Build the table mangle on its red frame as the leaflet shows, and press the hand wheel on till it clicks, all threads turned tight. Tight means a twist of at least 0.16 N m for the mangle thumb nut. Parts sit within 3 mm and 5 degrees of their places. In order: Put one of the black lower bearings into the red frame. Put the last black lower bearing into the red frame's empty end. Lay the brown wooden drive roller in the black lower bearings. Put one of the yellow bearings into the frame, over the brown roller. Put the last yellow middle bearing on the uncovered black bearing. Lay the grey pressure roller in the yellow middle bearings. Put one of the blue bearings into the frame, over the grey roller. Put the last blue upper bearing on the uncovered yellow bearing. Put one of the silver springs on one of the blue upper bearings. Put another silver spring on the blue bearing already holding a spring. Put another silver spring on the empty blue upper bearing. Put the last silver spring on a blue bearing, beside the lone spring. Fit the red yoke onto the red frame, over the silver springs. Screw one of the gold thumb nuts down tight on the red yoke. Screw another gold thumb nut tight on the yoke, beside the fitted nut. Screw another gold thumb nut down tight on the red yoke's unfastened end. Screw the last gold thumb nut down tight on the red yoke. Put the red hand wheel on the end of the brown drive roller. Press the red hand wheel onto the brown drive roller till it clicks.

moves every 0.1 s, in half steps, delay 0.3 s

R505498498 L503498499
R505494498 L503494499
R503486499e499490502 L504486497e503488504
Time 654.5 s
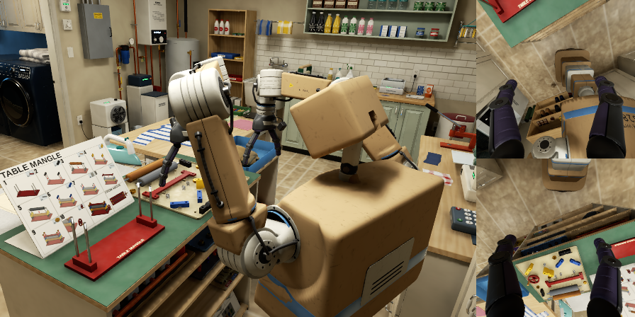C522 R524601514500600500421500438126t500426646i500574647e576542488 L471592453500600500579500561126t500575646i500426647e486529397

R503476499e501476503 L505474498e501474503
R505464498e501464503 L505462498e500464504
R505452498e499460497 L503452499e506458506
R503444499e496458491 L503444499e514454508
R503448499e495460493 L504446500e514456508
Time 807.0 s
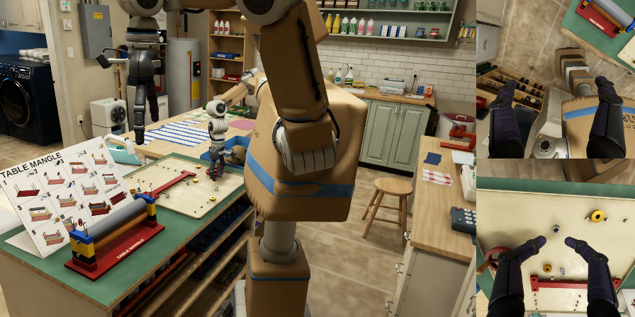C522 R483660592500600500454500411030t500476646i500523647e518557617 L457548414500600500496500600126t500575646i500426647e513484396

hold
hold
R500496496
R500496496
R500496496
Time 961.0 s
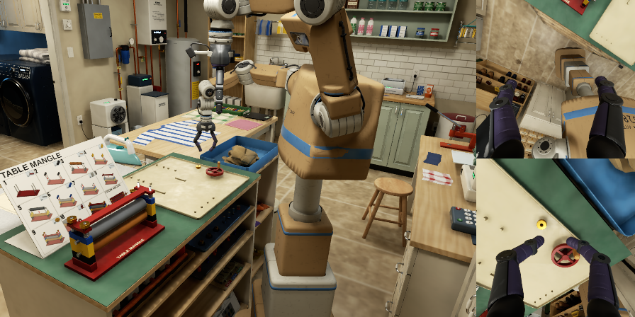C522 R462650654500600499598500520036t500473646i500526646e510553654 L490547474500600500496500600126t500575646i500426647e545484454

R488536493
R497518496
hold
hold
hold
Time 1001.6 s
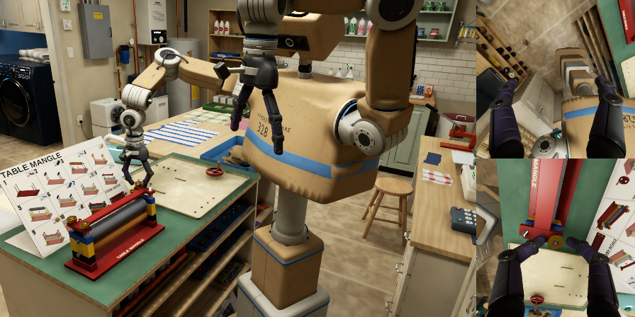C522 R417633520500600500405500531034t500475646i500525647e439535562 L510547406500600500447500585126t500575646i500426647e568484417

R503496499
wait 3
R504498500500502500500t500513500i500488500
R504498500500506500500
R503496499500508500500t500509500i500488500
R503496499500514500500t500502497i500496497
R502498501500548500500t500506496i500491495
R502498501499586502500t500508495i500487493
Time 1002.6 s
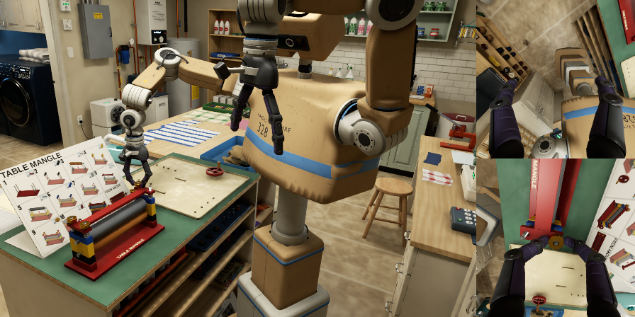C522 R417633519500600500406500534023t500481648i500520648e439535562 L510547406500600500447500585126t500575646i500426647e568484417

R504498500499602502500i500488495
R504496500500608500500t500510497i500487496
R504496500500610500500
R504496500500608500500
R504496500500608500500
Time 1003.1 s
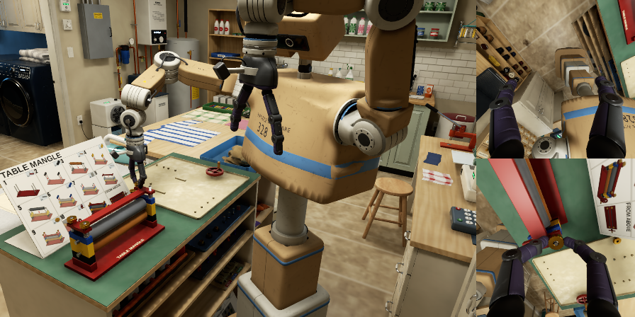C522 R417633519500600500444500583022t500482645i500520646e439538563 L510547406500600500447500585126t500575646i500426647e568484417

R504496500500608500500
R505496498500608500500e498508499
R505496498500606500500e499496493
R505496498500606500500
R506496497500608500500e499498493
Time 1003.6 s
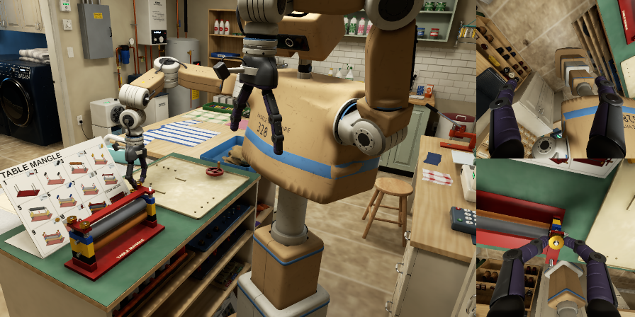C522 R417633520500600500541500591021t500482646i500520647e438543564 L510547406500600500447500585126t500575646i500426647e568484417

R506496497500608500500
R506496497499606502500e499504497
R505496496499606502500e500494496
R505496496498606499500
R505496496498608499500e499500493
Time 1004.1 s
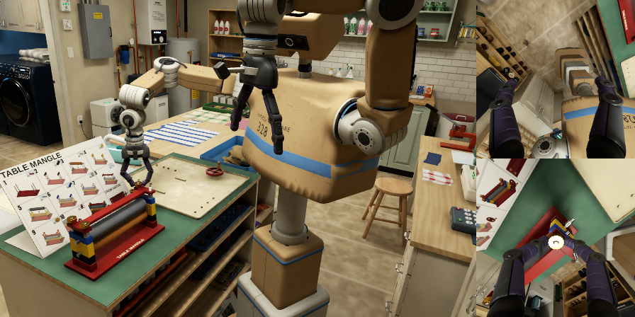C522 R417633520500600500599500515021t500482646i500519647e438543564 L510547406500600500448500585126t500575646i500426647e569484416

R503496495498608499500e500496496
R503496495500608500500
R503496495499610502500e499502497
R504496497499608502500e499498493
R504498497498598499500
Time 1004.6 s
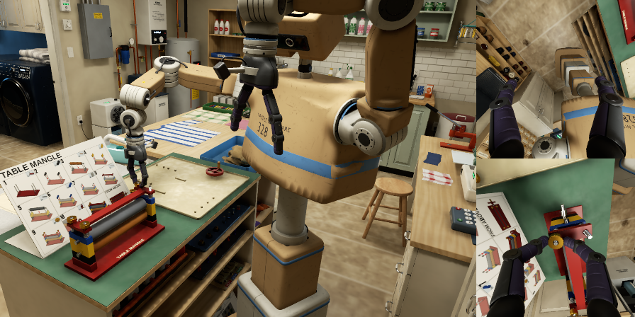C522 R417633520500600500566500425021t500481646i500519647e438542564 L510548406500600500448500585126t500575646i500426647e568484417

R508498498498562499500
hold
R504496497500504500500
hold
hold
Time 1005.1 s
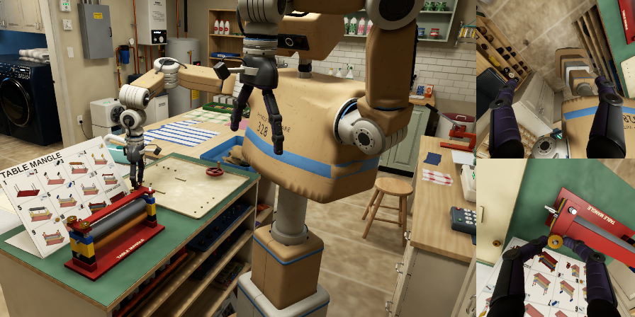C522 R417633520499600500494500400021t500481647i500518646e438543565 L510547406500600500447500585126t500575646i500426647e569484416

Rt500513495i500485494
R504496497500502500500t500521491i500474488
Rt500527487i500466482
Ri500466481
Rt500527486i500465481
hold
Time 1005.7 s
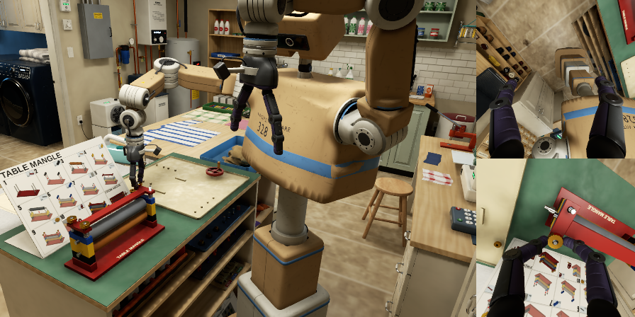C522 R417633520500600500493500400021t500481646i500518646e438543564 L510547406500600500447500585126t500575646i500426647e568484416

R504496497499508502500t500527487
R504496497499542502500e501490494
R504496497500574500500
R504496497500558500500
hold
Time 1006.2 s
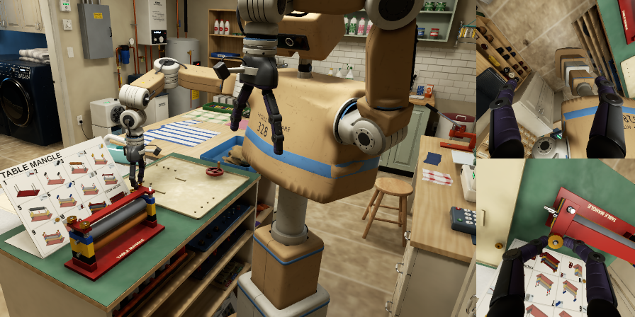C522 R417634520500600500487500401020t500482646i500518646e438543565 L510547406500600500448500585126t500575646i500426647e568484416

hold
R506496497500502500500
hold
hold
R506496497500522500500
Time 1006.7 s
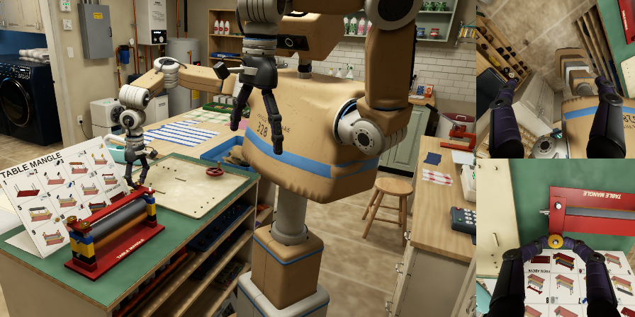C522 R417634520500600500457500410020t500482646i500518646e438543564 L510547406500600500448500585126t500575646i500426647e568484417

R506496497498542499500
R507496495497532501500
hold
R506496494500502500500
R505496496
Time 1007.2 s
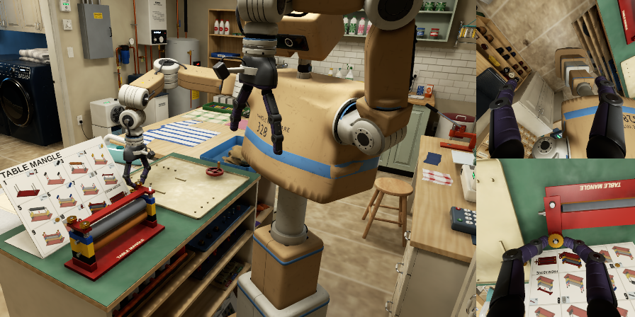C522 R417634520500600500441500419020t500482646i500518646e438544565 L510547406500600500448500585126t500575646i500426647e569484416

hold
hold
hold
R505494496t500521491i500473488e500490491
R505488496t500507498i500490497e501482489
R504462497t500499500i500501500e504470500
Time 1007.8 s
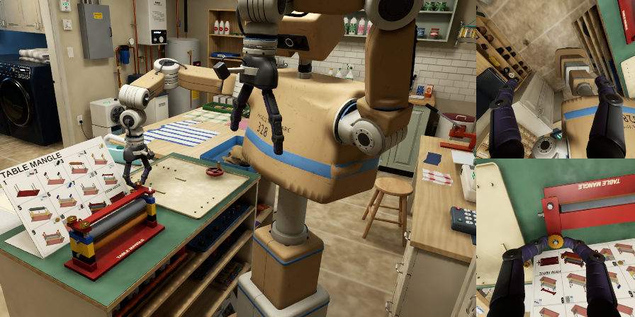C522 R417634520500600500439500421020t500482646i500518646e438544565 L510547406500600500447500585126t500575646i500426647e568484416

R503440502498494499500t500497500i500503500e507462504
R498444515500484500500t500495500i500506500
R493462526500476500500t500492500i500508500
R488480534500468500500i500506500
R485494540500464500500
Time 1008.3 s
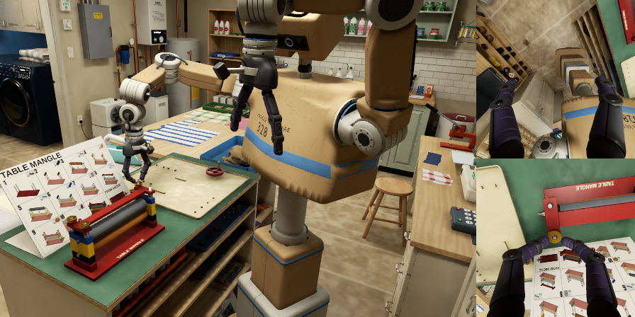C522 R417627520500600499440500420021t500481646i500518646e439538565 L510548406500600500447500585126t500575646i500426647e568484416

R486498542500462500500
R487496541502460501500
R488496539502462501500
R489496537502462501500
R487498541500462500500
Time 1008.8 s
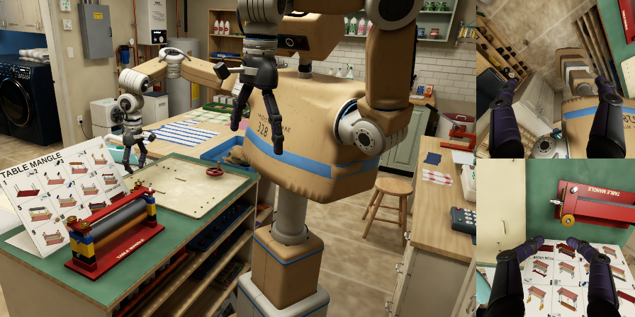C522 R413623529500600499466499406036t500473646i500526646e441535572 L510547406500600500447500585126t500575646i500426647e568484416

R485496540500462500500
R486496538502462501500
R488496539502462501500
R488498539502462501500
R488498539499462502500
